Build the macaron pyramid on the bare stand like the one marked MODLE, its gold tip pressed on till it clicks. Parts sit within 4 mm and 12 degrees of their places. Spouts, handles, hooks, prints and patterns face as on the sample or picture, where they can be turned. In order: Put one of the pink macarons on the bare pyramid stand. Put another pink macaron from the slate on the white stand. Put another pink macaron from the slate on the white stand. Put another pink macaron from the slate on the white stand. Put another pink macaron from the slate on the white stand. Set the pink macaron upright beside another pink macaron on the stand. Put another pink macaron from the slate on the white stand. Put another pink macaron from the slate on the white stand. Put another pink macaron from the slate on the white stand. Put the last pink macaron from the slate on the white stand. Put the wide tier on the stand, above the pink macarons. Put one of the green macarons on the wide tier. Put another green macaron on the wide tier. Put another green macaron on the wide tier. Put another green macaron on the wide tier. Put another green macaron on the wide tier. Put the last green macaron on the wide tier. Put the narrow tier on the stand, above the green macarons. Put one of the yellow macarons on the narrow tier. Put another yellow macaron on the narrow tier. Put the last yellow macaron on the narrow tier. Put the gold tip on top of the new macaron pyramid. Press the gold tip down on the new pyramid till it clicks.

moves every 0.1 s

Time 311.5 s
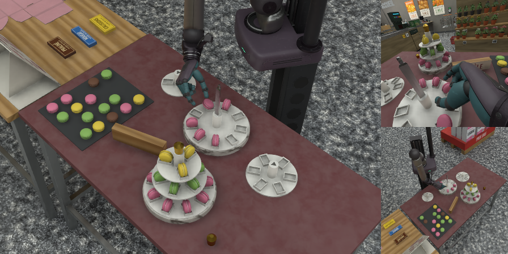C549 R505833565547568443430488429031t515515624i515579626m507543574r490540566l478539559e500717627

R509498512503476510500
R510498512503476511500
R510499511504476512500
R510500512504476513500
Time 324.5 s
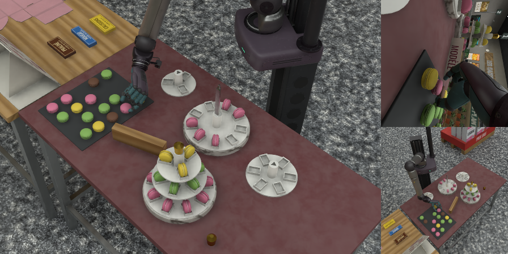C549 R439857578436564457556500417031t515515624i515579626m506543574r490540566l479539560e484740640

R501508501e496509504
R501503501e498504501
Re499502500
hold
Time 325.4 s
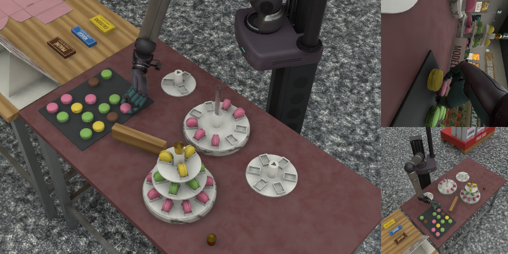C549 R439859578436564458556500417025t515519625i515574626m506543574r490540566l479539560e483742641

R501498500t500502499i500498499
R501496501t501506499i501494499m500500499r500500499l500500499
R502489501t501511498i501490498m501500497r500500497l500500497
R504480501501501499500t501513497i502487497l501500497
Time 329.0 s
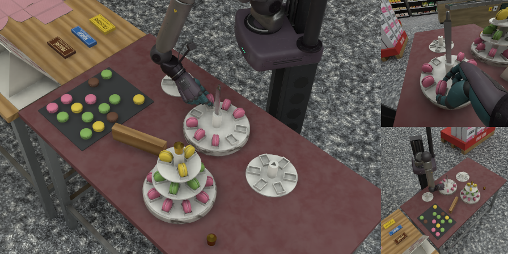C549 R514846577562577518528500404023t515520625i515572625m506545563r490543556l478541551e501726602

R501515502
R501514501
R501510501
hold
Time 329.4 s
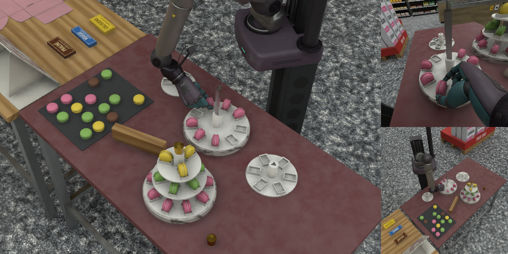C549 R514850577562576519529500404023t515520624i515572625m506545563r490543556l478541551e499730601

hold
hold
hold
R503497502498500504500
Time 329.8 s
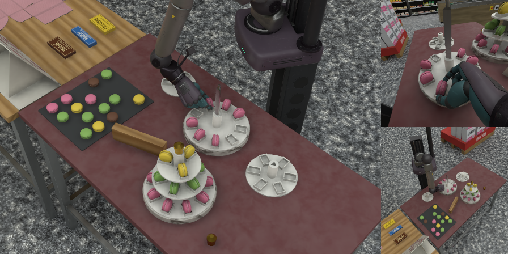C549 R513850577562576519529500404023t515520625i515572625m506545563r490543556l478541551e499730601

R504494502497500508500
R503489501497500510500
R503488501497500509500
R502495501498500506500
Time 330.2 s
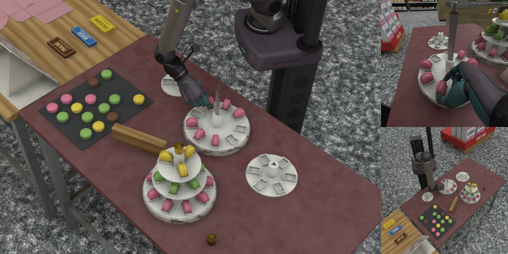C549 R514848577555582516529500404023t515520625i515572625m506545563r490543556l478541551e502725602

R501503501
R500508501
R500509501
R501506501
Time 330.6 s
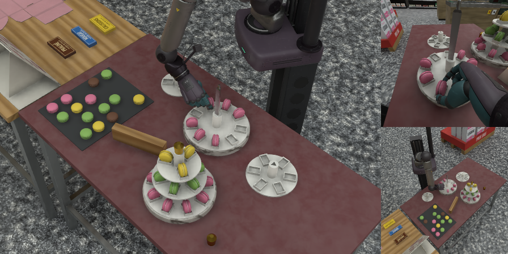C549 R514850577553584515529500404023t515520625i515572625m506545563r490543556l478541551e501725602

hold
hold
hold
hold
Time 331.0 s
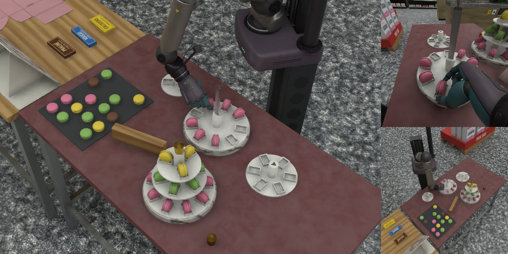C549 R514851577553584515529499404023t515520625i515572625m506545563r490543556l478541551e501726602

hold
Rt500507499i501493499
R501499502t500501500i500499500
R501498502t500498500i500502500
R500497501t500496500i500504500
R495493500500501500500t500494500i500506500m500499502r500499502l500499501
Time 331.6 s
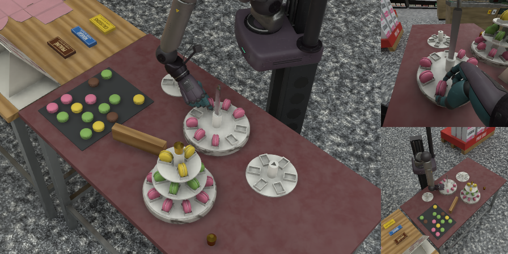C549 R514850577553584515529500404028t515517625i515575625m506545563r490543556l478541551e501726602

R487489500499504500500t500496500m500499506r500498504l500499503
R477487502497510499500m500498507r500497505
R468489504495516498500m500499507r500499506l501499506e489500523
R461492506493520497500m500500506l500500504
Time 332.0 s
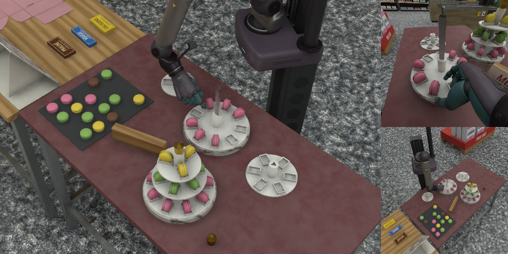C549 R507847577555583507518496402032t515514625i515579625m506543571r490540562l478540556e501724606

R458495508492523497500t500501500r500500504l500500503
R456497509492524498500l500500502
R455498510493525498500r500500502
R453499510493525499500
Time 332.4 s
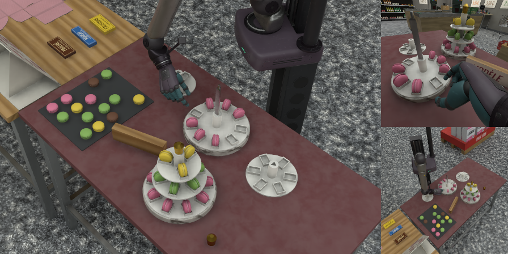C549 R492846578557581485491488401032t515515625i515579625m506544574r490540565l478540559e495727615

R452499510493525499500r500500501
R451500510493525500500l501499501
R450500511493525500500
R449500511494525500500
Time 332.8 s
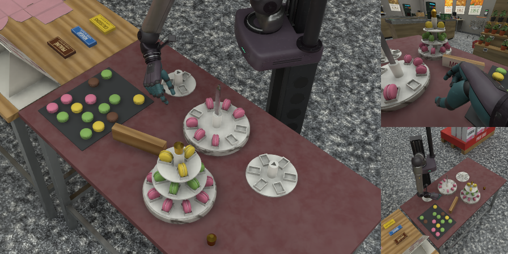C549 R476846579550579464465481408032t515515625i515579625m506544574r490540566l479539560e490730623

R449501511495525500500
R448501510496526501500
R448501510496526501500
R447500510497526500500
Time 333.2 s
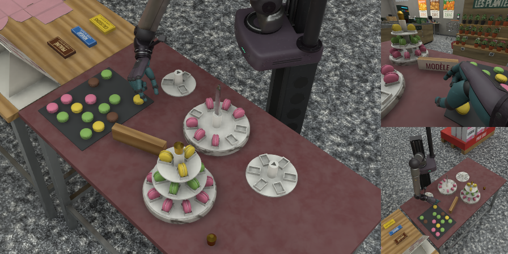C549 R459846581538577448441477423032t515515625i515579625m506544574r490540566l479539560e487734629

R447500510497526500500e495508516
R447501510498526499500
R447501510498526499500
R447501509499526498500
